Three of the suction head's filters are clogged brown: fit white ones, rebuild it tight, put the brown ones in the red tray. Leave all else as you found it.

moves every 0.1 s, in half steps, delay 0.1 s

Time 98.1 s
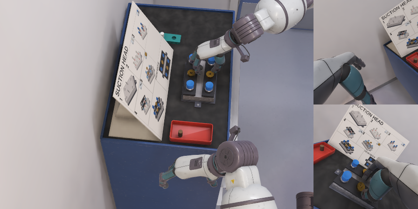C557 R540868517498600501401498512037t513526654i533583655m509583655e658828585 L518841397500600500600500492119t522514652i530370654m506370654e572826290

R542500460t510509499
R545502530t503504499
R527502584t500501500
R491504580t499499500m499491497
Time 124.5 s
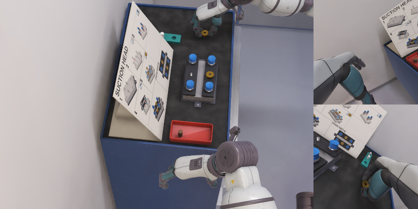C557 R542879577498600500401498512020t521538653i533579654m509578654e675865589 L518841396500600500600500492119t522514652i530370654m506370654e573826290

R500510500t500499500i500501500m500501500
hold
Rt500499500i500501500m500501500
Ri500501500m500501500
Rt500497500i500503500m500503500
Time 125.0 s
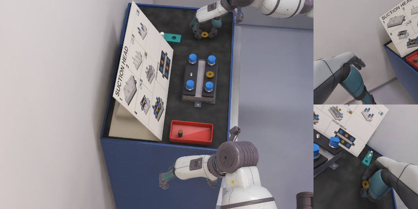C557 R542880577498600500401498512024t521535653i534581654m509579654e676866589 L518841396500600500600500492119t522514652i530370654m506370654e573826289

Rt500496500i500504500m500505500
Rm500503500
R499484496m500503500
R498460492i500499500m500501500
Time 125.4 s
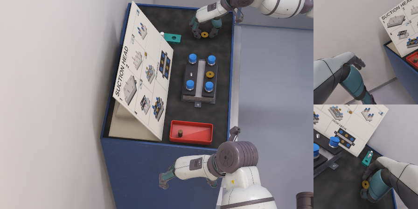C557 R542880577498600500401498512032t521532653i534584654m509583654e675865589 L518841396500600500600500492119t522514652i530370654m506370654e573826289

R491442471t500497500i500503500m500504500
R483440438t500493500i500506500m500507500
R475442411i500507500m500507500
R470444402
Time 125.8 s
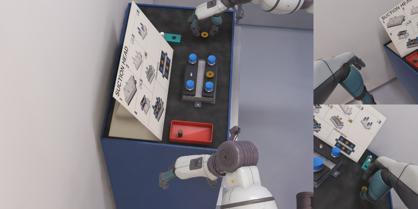C557 R540869568498600500401498512040t521528653i534588654m509589654e670853589 L518841396500600500600500492119t522514652i530370654m506370654e573826290

R469450399
R469456397e457414488
R468466395
R467478391
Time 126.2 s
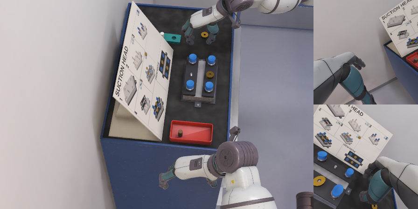C557 R533859547498600501401498512046t521525653i534591654m509592654e661834587 L518841396500600500600500492119t522514652i530370654m506370654e573827290

R468494395
R472514400
R480534429
R489546464
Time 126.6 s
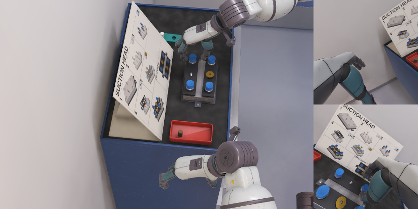C557 R527859525499600501401498512046t521525653i534591654m509592654e652820582 L518841396500600500600500492119t522514652i530370654m506370654e573826290

R497538490499500502500
R500520500
hold
hold
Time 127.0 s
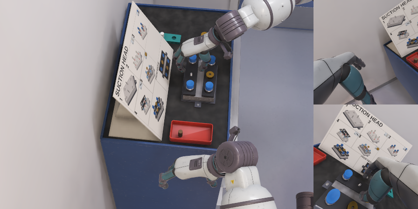C557 R526866523498600501401498512046t521525653i534591654m509592654e651821582 L518841396500600500600500492119t522514652i530370654m506370654e573827290

R500500500
R500514500500498500500
R499528498
R499534498
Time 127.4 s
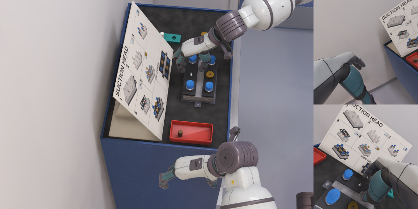C557 R526867523498600501401497511046t521525653i534591654m509592654e651822582 L518841396500600500600500492119t522514652i530370654m506370654e573827289

R499530498t500503500i500499500m500498500
R500520500t500506500i500495500m500495500
R501508502
Rt500502500i500499500m500499500
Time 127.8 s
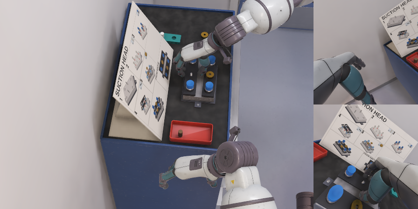C557 R526872522497600501401497511043t521527653i534590655m509590655e651823583 L518841396500600500600500492119t522514652i530370654m506370654e573827290

Rt501510498i499497499m500497498
Rt502517496i499494498m500493497
Rt502519495i499492498m500492497
R500498500t501518496i499491499m500491498
R500484500
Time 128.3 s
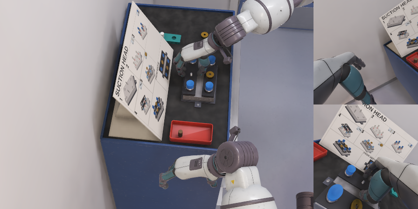C557 R526873523498600501401498511041t522529653i534590654m509590654e651823583 L518841396500600500600500492119t522514652i530370654m506370654e573827290

R500470500
R500462500
R500462500e498496499
R500460500e497492497
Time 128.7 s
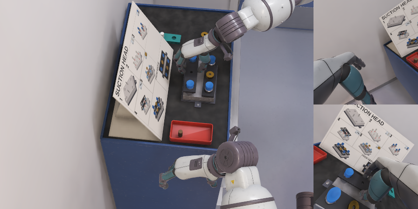C557 R526866523497600501401497511040t521529653i534590655m509590654e651822582 L518841396500600500600500492119t522514652i530370654m506370654e573827290

R498462501
R498460499
R499462498
R502474499
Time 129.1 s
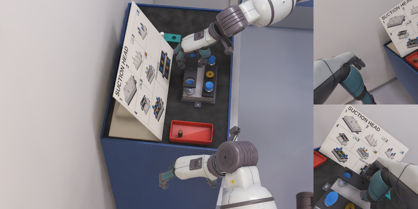C557 R526858523497600501401497511040t521529653i534590655m509590654e651818581 L518841396500600500600500492119t522514652i530370654m506370654e573827290

hold
hold
hold
R504498522
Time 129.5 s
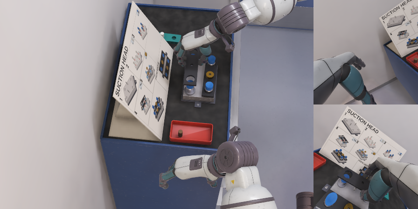C557 R526857523498600501401497511040t521529653i534590655m509590654e651818581 L518841396500600500600500492119t522514652i530370654m506370654e573827290

R511496545
R521500575
R529504596
R531510608
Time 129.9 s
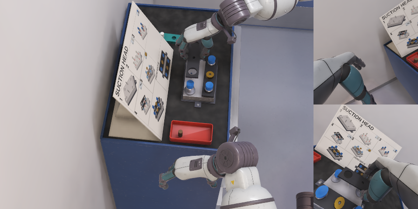C557 R530857536497600501401497511040t521529653i534590655m509590654e658828585 L518841396500600500600500492119t522514652i530370654m506370654e573827289

R531510608
R531514608
R530518606500502500500
R529532602
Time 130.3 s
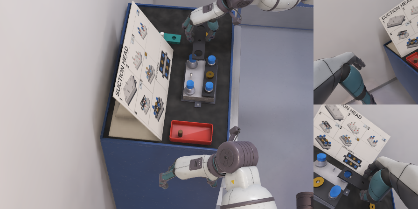C557 R536859559497600500401497511040t521529653i534590655m509590654e667844588 L518841396500600500600500492119t522514652i530370654m506370654e573827289

R527546596
R524558587501500498500
R520562571
R512556547
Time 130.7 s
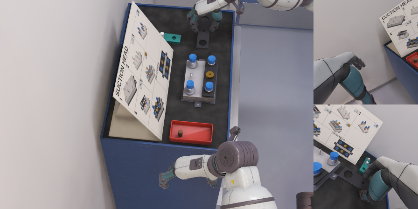C557 R541870577497600500401497511040t521529653i534590655m509590654e673860589 L518841396500600500600500492119t522514652i530370654m506370654e573827289

R506546521
R502526506
hold
hold
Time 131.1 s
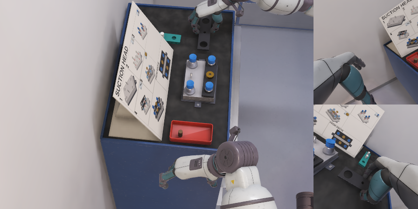C557 R542877580497600500401497512040t521529653i534590655m509590654e675865589 L518841396500600500600500492119t522514652i530370654m506370654e573827289

hold
hold
R500504500
R502506499
R502510499e506500500
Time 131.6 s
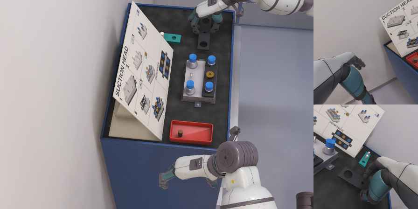C557 R542877580497600500401497512040t521529653i534590655m509590654e675866589 L518841396500600500600500492119t522514652i530370654m506370654e573827290

R501508502
R500510500
R500500500
hold
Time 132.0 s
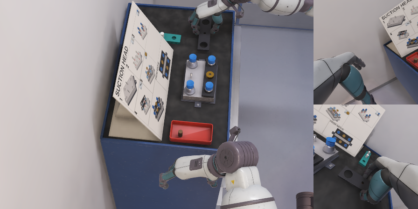C557 R542878580497600500401497512040t521529653i534590655m509590654e675865589 L518841396500600500600500492119t522514652i530370654m506370654e573827290

hold
hold
hold
hold
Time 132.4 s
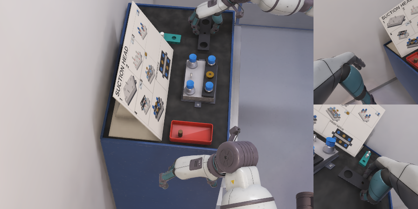C557 R542878580497600500401497512040t521529653i534590655m509590654e675865589 L518841396500600500600500492119t522514652i530370654m506370654e573827290

Rt501513497i500493498m499493498
Rt500504499i500498499m500498499
Rt500499500i500501500m500501500
hold
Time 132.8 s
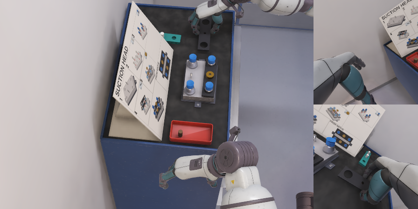C557 R542878580497600500401497512043t521527653i534591655m509591654e675865589 L518841396500600500600500492119t522514652i530370654m506370654e573827290

Ri500501500m500501500
Rt500499500i500501500m500501500
Rt500498500i500503500m500503500
Rt500497500
R500496500t500498500
R499476496t500498500m500499500
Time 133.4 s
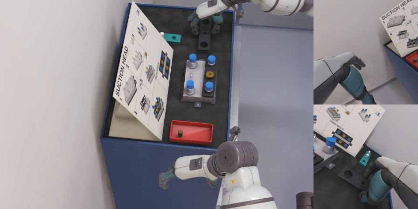C557 R542878580497600500401497512049t521524653i534594655m509594654e675865589 L518841396500600500600500492119t522514652i530370654m506370654e573827290

R497454489t501501500i500498500
R488444460t501504500i500495500m500495500
R477446430i500495500m500495500
R470452407t500504500i500495500m500495500
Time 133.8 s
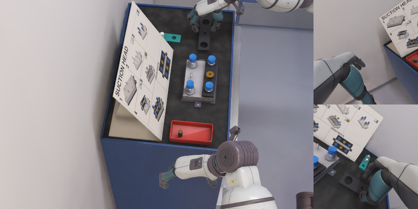C557 R540868572497600500401497512043t522527653i534590655m509590654e672856589 L518841396500600500600500492119t522514652i530370654m506370654e573827290

R467458399t500503500i500495500m500495500
R467460399
R468462401t500503500
R468466401i500498500m500498500
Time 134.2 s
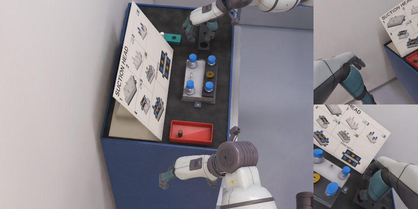C557 R533860551498600501401498512035t522530653i534585655m509585654e664838587 L518841396500600500600500492119t522514652i530370654m506370654e573827290

R470472407t500499500i500499500m500499500e457432484
R478486427t500499500e469452487
R485504452t500501500e481472491
R494506479e491492497
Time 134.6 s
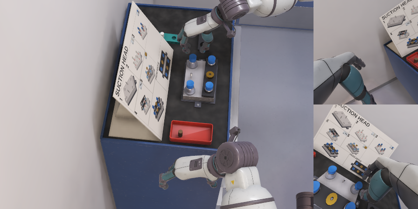C557 R528857536498600501401498512034t522530653i534584655m509584654e656826584 L518841396500600500600500492119t522514652i530370654m506370654e573827290

Re498502501
hold
R500500500 L500500500
R500504500
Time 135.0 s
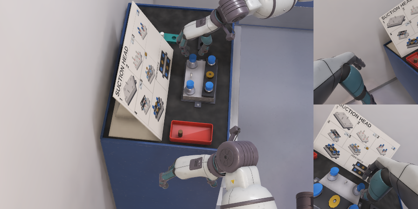C557 R528857535498600500401498512032t522531653i534584655m509584654e656826584 L518841396500600500600500492119t522514652i530370654m506370654e573827290

R498518499501500502500
R498532499
R500542500
R501544502i500498500m500498500
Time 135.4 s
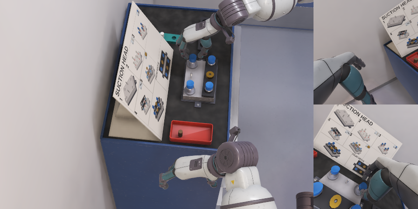C557 R528862535497600501401497512032t522531653i534584655m509584654e656829585 L518841396500600500600500492119t522514652i530370654m506370654e573827290

R500544500t500504500i500495500m500495500
R500538500t500507500i500495500
R500524500t500505500i500495500m500495500
R500510500i500495500m500495500
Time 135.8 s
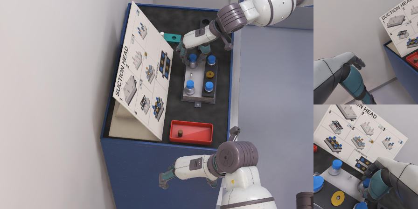C557 R528870535497600500401497512023t522536653i534580655m509580654e657832586 L518841396500600500600500492119t522514652i530370654m506370654e573827290

Ri500498499m500499499
Rt500508498i499496498m500497498
Rt501515496i499494498m499495497
Rt501515496m499494498
R500498500t501515496i499492498m499493498
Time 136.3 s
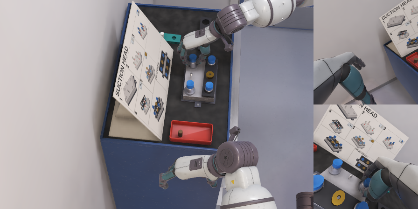C557 R528870535497600500401497512020t522537653i534578654m509578654e657832586 L518841396500600500600500492119t522514652i530370654m506370654e573827290

R500484500m500493498
R500466500
R500446500
R500436500
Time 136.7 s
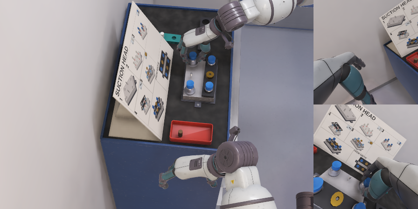C557 R528864535497600500401497512020t521537653i534578654m509578654e657829585 L518841396500600500600500492119t522514652i530370654m506370654e573827290

R500438500
R500450500
R500472500
hold
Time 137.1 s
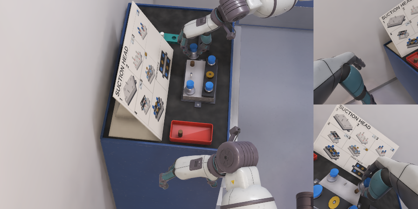C557 R528854535497600500401497512020t521537653i534578654m509578654e656824584 L518841396500600500600500492119t522514652i530370654m506370654e573827290

hold
hold
R501500475
R502500445
R503500413e475466487
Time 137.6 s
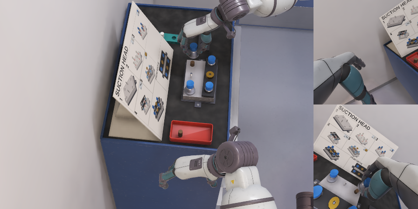C557 R528854532497600500401497512020t521537653i534578654m509578654e655822583 L518841396500600500600500492119t522514652i530370654m506370654e573827290

R503500394
R504502384
R504504382498498501500
R504512384
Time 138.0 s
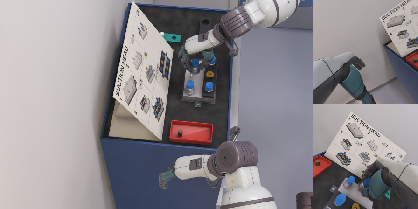C557 R529854510497600501401497512020t521537653i534578654m509578654e647810577 L518841396500600500600500492119t522514652i530370654m506370654e573827290

R504526388e449448461
R503550401t502515496i498492498e446462466
R504572417e447476470
R503578443e456490480
